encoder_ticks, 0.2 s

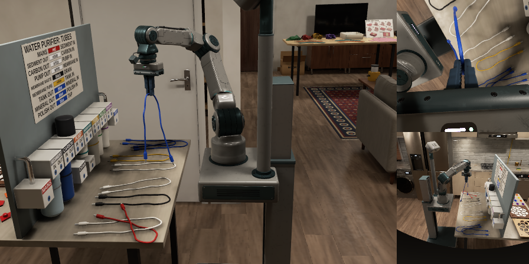R joints 75 48 127 112 -37 99 -13, 367 22 390, 1 0 -100, 94 -35 1, 5. Torso joints 555. Base. Camera 22 1564 768, 10 -94 -33, -100 -9 -4
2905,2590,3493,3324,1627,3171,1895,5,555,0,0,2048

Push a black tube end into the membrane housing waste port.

2906,2590,3493,3323,1627,3171,1895,0,555,0,0,2048
